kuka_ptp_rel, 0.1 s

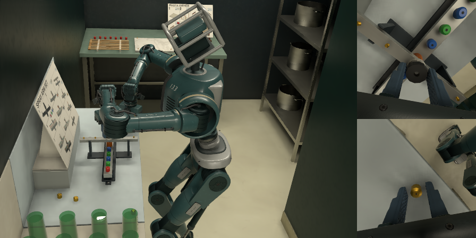R joints 84 66 -108 136 71 -76 12, 294 -234 15, 0 0 -100, -87 49 0, 31. L joints 95 18 -94 105 93 -86 -156, 391 10 121, 0 0 -100, -89 -46 0, 36. Torso joints 371. Base. Camera 311 1460 1043, -13 -86 -50, -99 12 6

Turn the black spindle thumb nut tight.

L: PTP_REL {A1 0.66, A2 -0.07, A3 -0.73, A4 0.02, A5 0.49, A6 0.65, A7 12.80}
L: GRIP(47.7)
